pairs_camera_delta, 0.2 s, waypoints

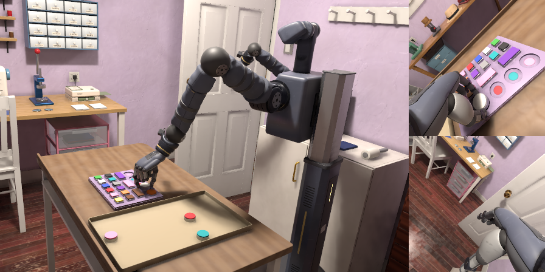R 160 -294 1966, -8 95 30, -74 -26 63, 96, tips 15 -12 123, 21 106 124, 4 106 125, -13 107 122, -28 104 102. L -219 178 1304, -8 95 30, 90 -7 44, 20, tips 15 -23 125, 15 -71 126, 7 -45 62, -10 -42 56, -22 -42 51. Camera 616, 8 -95 -30

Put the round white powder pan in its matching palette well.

R: position x=+1 y=+0 z=+0 rotation rx=+0.0 ry=+0.2 rz=+0.1 | L: position x=+1 y=+4 z=+2 rotation rx=-0.3 ry=+0.3 rz=+0.0 grip=-15 thumb thumb_x=+1 thumb_y=-13 thumb_z=-3 index index_x=+2 index_y=+13 index_z=-3 middle middle_x=+0 middle_y=+1 middle_z=+1 ring ring_x=+0 ring_y=+1 ring_z=+1 little little_x=+0 little_y=+0 little_z=+0
